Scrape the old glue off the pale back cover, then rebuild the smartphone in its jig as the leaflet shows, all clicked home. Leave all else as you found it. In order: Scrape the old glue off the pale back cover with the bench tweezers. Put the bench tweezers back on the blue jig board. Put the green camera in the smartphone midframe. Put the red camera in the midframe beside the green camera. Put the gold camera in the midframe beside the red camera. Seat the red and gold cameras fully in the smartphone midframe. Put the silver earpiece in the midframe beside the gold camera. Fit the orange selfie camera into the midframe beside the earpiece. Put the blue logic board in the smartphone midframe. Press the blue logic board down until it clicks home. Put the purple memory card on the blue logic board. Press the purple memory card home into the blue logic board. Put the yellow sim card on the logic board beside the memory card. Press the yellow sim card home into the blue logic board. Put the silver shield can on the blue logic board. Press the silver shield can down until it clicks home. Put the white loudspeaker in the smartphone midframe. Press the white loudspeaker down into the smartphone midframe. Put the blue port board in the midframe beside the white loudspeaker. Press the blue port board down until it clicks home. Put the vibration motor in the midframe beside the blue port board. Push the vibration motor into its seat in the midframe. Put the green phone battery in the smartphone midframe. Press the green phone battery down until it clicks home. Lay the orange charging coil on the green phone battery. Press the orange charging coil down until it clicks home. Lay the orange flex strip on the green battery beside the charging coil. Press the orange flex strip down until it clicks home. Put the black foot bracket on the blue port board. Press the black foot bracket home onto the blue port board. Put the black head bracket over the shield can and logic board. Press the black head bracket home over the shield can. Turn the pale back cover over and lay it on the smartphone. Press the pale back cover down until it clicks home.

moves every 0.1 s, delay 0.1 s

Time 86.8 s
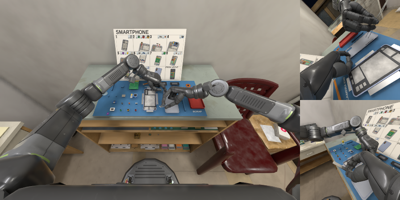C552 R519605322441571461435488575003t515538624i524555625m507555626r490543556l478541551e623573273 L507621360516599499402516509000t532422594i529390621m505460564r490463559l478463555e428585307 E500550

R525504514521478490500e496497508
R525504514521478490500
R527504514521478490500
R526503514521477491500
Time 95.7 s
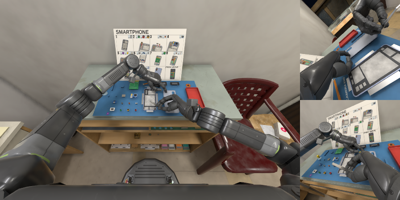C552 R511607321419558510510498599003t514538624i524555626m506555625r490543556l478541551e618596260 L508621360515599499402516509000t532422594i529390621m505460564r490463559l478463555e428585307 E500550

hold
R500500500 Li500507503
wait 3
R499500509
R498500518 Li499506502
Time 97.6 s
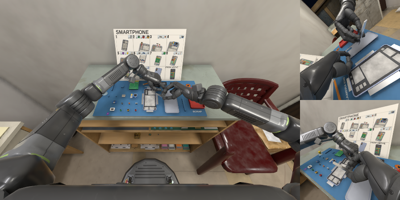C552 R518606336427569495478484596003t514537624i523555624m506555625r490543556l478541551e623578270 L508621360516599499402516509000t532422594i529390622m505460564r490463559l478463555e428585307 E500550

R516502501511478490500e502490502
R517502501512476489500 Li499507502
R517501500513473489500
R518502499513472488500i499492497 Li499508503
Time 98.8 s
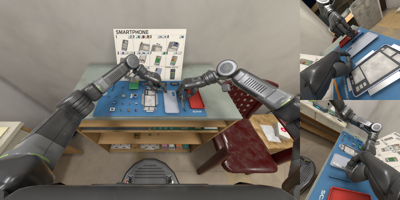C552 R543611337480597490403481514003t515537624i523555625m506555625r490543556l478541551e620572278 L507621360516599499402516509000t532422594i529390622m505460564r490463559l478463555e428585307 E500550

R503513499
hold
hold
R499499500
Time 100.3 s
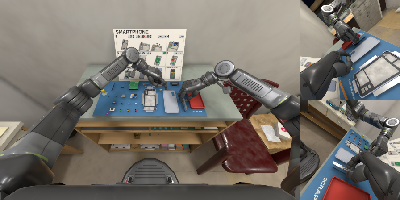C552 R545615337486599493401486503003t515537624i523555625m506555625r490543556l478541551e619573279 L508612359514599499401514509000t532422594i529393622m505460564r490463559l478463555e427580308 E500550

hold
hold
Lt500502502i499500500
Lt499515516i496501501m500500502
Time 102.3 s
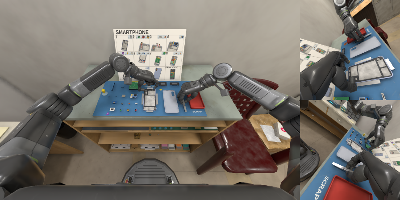C552 R545618337487599494401488503003t514537624i524556625m507556625r490543556l478541551e619574279 L497611352511599502405512471030t516483608i515420614m506456574r490460566l479461560e409582302 E500550

Rt500498500i500501500m500502500 L482498487499483501500t501488499i502510496
Rt500498500i500502500m500503500 L482498487500483501500i501510499
Rt500498500i500503500m500503500 L482499487499483501500t501495500i502512500
Rt500496500i500503500m500503500 L482499486499483501500i501507500
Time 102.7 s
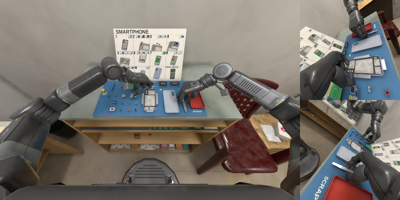C552 R545618337488599494401488503008t515535624i524557625m507558625r490543556l478541551e619574279 L490610347509599504414510450012t517471606i517431608m506456574r490460566l479461560e400582296 E500550

L483498487499483501500t500497500i500505500
R499498498 L482499486499482501500t499502500
R499490498t500496501 L482499487499482502500t500502498i501505498m500500499r500500499l500500499
R497483501501501501500 L482499487499483502500t500500499i500503500m499500500r500500501l501500500
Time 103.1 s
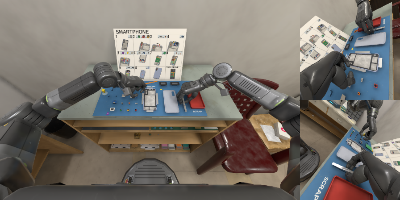C552 R545618337488599494401488503013t515532623i524560625m507560625r490543556l478541551e619574279 L483610342507600504428508431007t517469607i518437608m506456574r490460566l479461560e394583291 E500550

R493481506502503502500t500500501i500501500m500502500r500498502l500499501 L483498486499483501500t500497500m500500501r500500501
R486485513503506505500i500502500r500497504l500499503 L483499486499483501500i500500501m500500501r500500501l500500501
R478489521503509508500r500498507 L482499486499483501500t500499500i500502499m501500500r500500499l500500499
R473491526504511510500l501499506 L482499487499483501500t501496498i501506497m500500497r500500497l500500498
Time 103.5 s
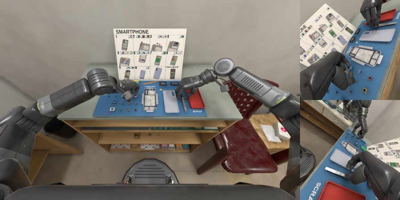C552 R542612341483599497402483508016t515531624i524561625m507562625r490541559l478540553e618573280 L476610337505600504447506416004t517468606i518440608m506457574r490460566l479461560e389583287 E500550

R471491527505512511500r500500503l501499504e489506510 L482499487499483502500t501500500i500501500m499500500r500500499l501500500
R474492525505511510500r500500502l500500503e491505508 L483499487499483502500t500500501i500498501m499500501r500500501l500500501
R480493520504509508500r500500502l500500502 L483499486499483502500m500500502
R487496512503506505500r500500502 L483500486499483501500
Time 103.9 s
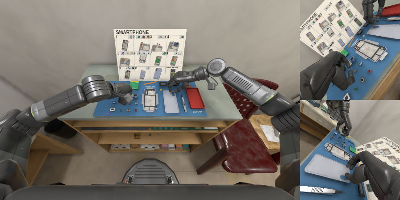C552 R531609351470595506407469521016t515531625i524562625m507562626r490540564l478540558e614575284 L469610332502600504467505406003t518467606i518441608m506457574r490460566l479461559e387584284 E500550

R494497505r500500502 L483498486499483501500
L483499487499483502500
R499499499l501500501 L483499487499483502500
L484502488499484501500
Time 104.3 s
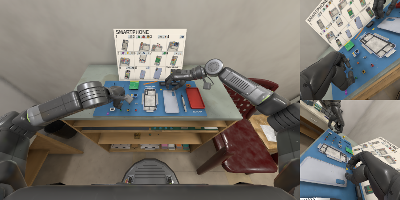C552 R528608354467594509409466524016t515531625i524562625m507562626r490540566l478540559e613576285 L462610327500600503491503400003t518467607i518440608m506457574r490460566l479461560e386584283 E500550

L486507489499486501500
L490514492499490501500e498504495
L495519495
L498516498
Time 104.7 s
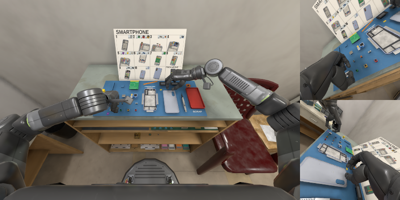C552 R528608354467594509409466524016t515531625i524562625m507562626r490541566l479539560e613577285 L457614323498600502508502400003t518467607i518440608m506457574r490460566l479461560e385586281 E500550

L500509499
hold
hold
hold
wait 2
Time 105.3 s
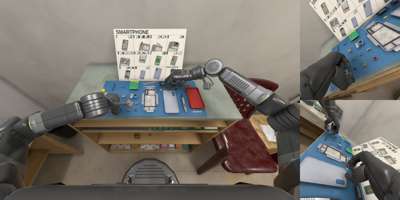C552 R528608354467594509409466524016t515531625i524562625m507562626r490541566l479539560e613577285 L457617323498600502508502400003t518467607i518440608m506457574r490460566l479461560e385587279 E500550

R500498499
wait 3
Rt501500500i500501500
Rt515506499i501514502m500505502r500499501
Rt539522491i503540498m500528505r500498514l500499506 L500499499
Rt549540476i503562486m500559499r497523547l496506528
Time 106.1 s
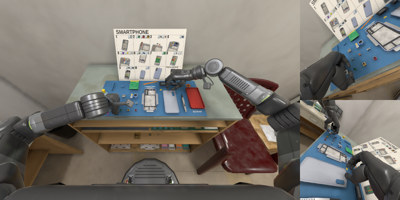C552 R528608354467594509409466524017t518532625i524565626m507563626r490540566l479539560e613576285 L457617323498600502508502400003t518467607i518440608m506457574r490460566l479461560e385587279 E500550

Rt536553462i502565472m498572485r492575549l488539544
Rt505555455i500538479m498558477r493605515l479576524
Rt494536469i499517487m498530482l482575499
Rt490517485i499506494m499512490r500529486l492546484
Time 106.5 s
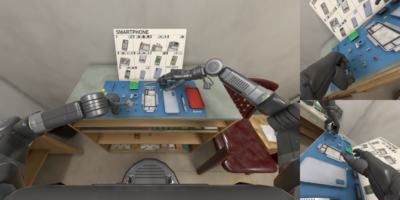C552 R528608354467594509409466524036t569585589i527636605m505637617r483605621l464572605e613576285 L457617323498600502508502400003t518467607i518440608m506457574r490460566l479461560e385587279 E500550

Rt495502500i497494506m499498501r500502497l498513490
Rt496486510i491464523m499462516r501475515l500495504
Rt489472514i490430527m500414504r503434511l507463515
Rt478459509i494421515m502406469r507408478l517428498 L500499499
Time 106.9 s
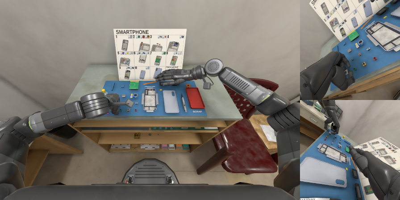C552 R528608354467594509409466524020t557599579i523630610m504638615r483633608l458617590e613576285 L457617323498600502508502400003t518467607i518440608m506457574r490460566l479461560e385587279 E500550

Rt468457497i500442502m502436450r506427453l518430468
Rt475468493i502470496r504468451l508456460
R500499499t487483494i501491498l504488473
Rt493494497i500495499m500500496l504500492
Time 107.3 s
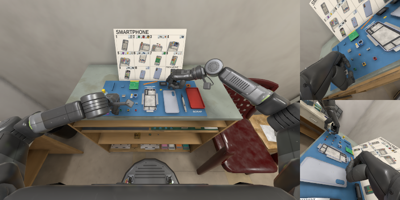C552 R528608354467594509409466524000t529552584i517553626m506544579r490540575l474539571e613576285 L457617323498600502508502400003t518467607i518440608m506457574r490460566l479461560e385587279 E500550

Rt498498499i500497499r500500497l501500495 L501499499
Rl501501496 L504503501
Rt498499499 L506506502500499499500
L505508502
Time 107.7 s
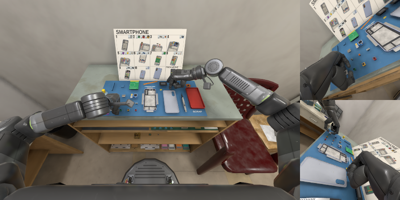C552 R528608354467594509409466524000t522545581i517548625m506544575r490540566l477538561e613576285 L458617324498600502508502400003t518467607i518440608m506457574r490460566l479461560e385588280 E500550

L503507501
L501505500
L500501499501500499500
L500499499
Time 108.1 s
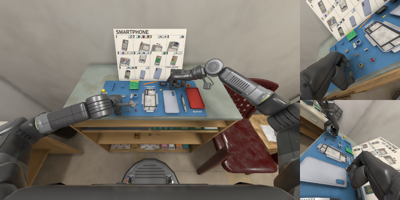C552 R528608354467594509409466524000t521545580i517548625m506544575r490540566l477539560e613576285 L459621324499600501509501400003t518467607i518440608m506457574r490460566l479461560e387590280 E500550

Lt500497500i500503500
Lt500495500i500505500
hold
Li501505500
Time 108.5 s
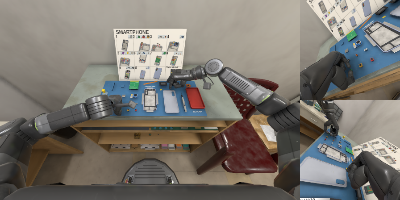C552 R528608354467594509409466524000t521545580i517548625m506544575r490540566l477539560e613576285 L459621324500600502509502400000t518465607i518442608m506457574r490460566l479461560e386590279 E500550

Li501505500
Lt500503500i500501500
Lt500500498i500502498m500500499r500500499l500500499
Lt500498497m500500497r500500497l501500497
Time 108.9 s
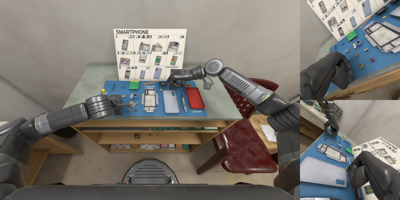C552 R528608354467594509409466524000t521545580i517548625m506544575r490540566l477539560e613576285 L459621324500600502509502400000t518463607i519446608m506457574r490460566l479461560e386590279 E500550

Lt500496498i500504498
Lm500500497r500500497
Li501504499m500500497r500500497l501500497
Lm500500497
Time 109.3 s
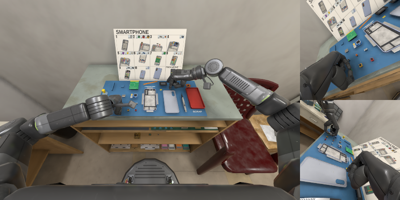C552 R528608354467594509409466524000t521545580i517548625m506544575r490540566l477539560e613576285 L459621324500600502509502400000t517464606i519447607m506457571r490460563l479461557e386590279 E500550

Lm500500497r500500497
Lm500500497r500499498l500499498
L501493500
L503483502
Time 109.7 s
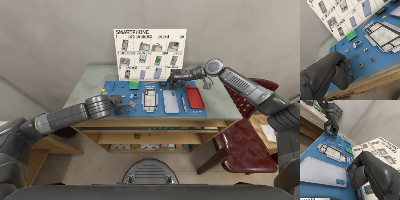C552 R528608354467594509409466524000t521545580i517548625m506544575r490540566l477539560e613576285 L459621324500600502509502400000t517464606i520447608m507456568r490460560l479461554e386590279 E500550

L513479511499500502500m500499498r499499499l500499499
L526486523497500504500
R501499499 L539494534495500505500e549498543
L544498539495499506500e554495542
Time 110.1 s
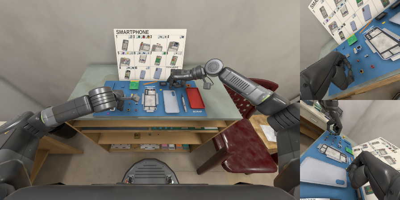C552 R528608354467594509409466524000t521545580i517548625m506544575r490540566l477539560e613577285 L464615329498600501509501400000t517464606i520447608m507456565r490459559l479459553e394589287 E500550

L545499540495499506500
L544499539496499506500
L541499536496500506500
L535501531497500505500
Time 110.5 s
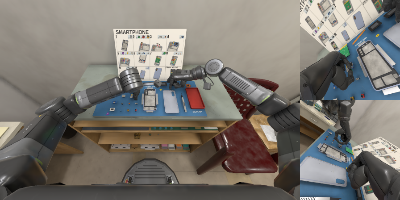C552 R528608354467594509409466524000t521545580i517548625m506544575r490540566l477539560e613576285 L481615344489599493510494401000t517464606i520447608m507455565r490459559l479459553e415586302 E500550

L525504522498500503500
L512509512
L504512504
L500513500
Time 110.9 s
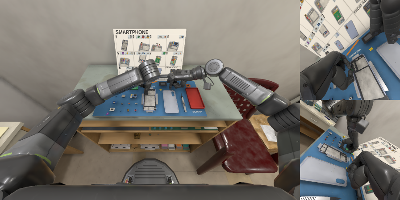C552 R528608354467594509409466524000t521545580i517548625m506544575r490540566l477539560e612576285 L492616354484598489511490401000t517464606i520447608m507455565r490459559l479459553e429584307 E500550

L499510499
hold
hold
hold
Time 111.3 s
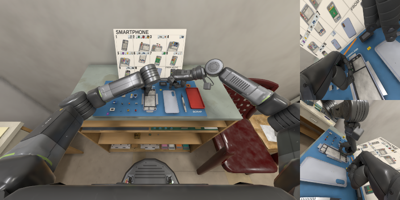C552 R528608354467594509409466524000t521545580i517548625m506544575r490540566l477539560e613576285 L492621354484598489510491401000t517464606i520447608m507455565r490459559l479459553e429586306 E500550

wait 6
L498499500
hold
hold
hold
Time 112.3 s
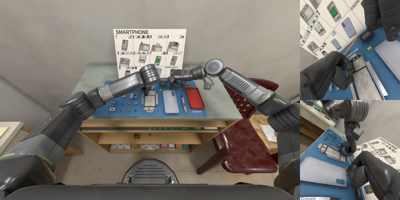C552 R528608354467594509409466524000t521545580i517548625m506544575r490540566l477539560e613576285 L492621354484598489510491401000t517464606i520447608m507455565r490459559l479459553e429586306 E500550

L499500499
L499501499t501496499r500499499
L499502499
L499502499
Lt500496498
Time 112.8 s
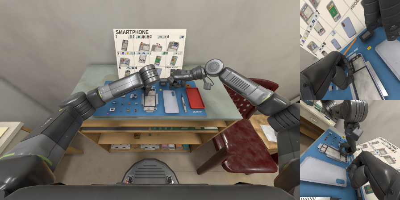C552 R528608354467594509409466524000t521545580i517548625m506544575r490540566l477539560e613576285 L492621354484598489510491401000t518463607i520448607m507455565r490458558l479459553e429586306 E500550

Lm500500501
L500501500
L501501500
L501501501
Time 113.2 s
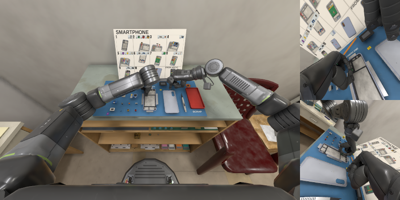C552 R528608354467594509409466524000t521545580i517548625m506544575r490540566l477539560e613576285 L492622354484598489510491401000t517463607i520448607m507456566r490458558l479459553e429586306 E500550

L501501501
hold
hold
hold
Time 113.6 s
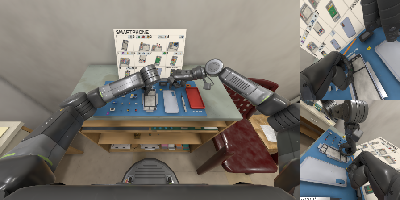C552 R528608354467594509409466524000t521545580i517548625m506544575r490540566l477539560e613577285 L492622355484598489510491401000t516464606i520448607m507456566r490458558l479459553e430586307 E500550

L499501499t502496498i500502499
Lt501499500i500501500
Lt500501500i500499500
Lt500502500i500498500
Lt500502500i500497500
